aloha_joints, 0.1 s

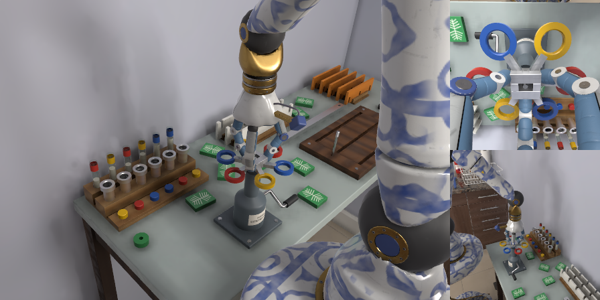R joints 1 10 -17 126 2 46 -79, 377 -103 182, -4 -1 -100, 50 86 -3, 32, tips 0 -25 146, 23 14 146, -17 11 145. Torso joints 533. Base. Camera -12 408 653, 55 -60 -58, -71 -70 5
[0.013, 0.172, -0.305, 2.205, 0.038, 0.811, -1.386, 0.23, 0.000, -0.025, 0.146, 0.023, 0.014, 0.146, -0.017, 0.011, 0.145, 0.533, 0.000, 0.000, 0.000]

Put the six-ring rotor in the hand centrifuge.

[0.015, 0.182, -0.304, 2.210, 0.043, 0.797, -1.390, 0.12, 0.000, 0.002, 0.132, -0.007, -0.009, 0.125, 0.008, -0.004, 0.128, 0.533, 0.000, 0.000, -0.001]
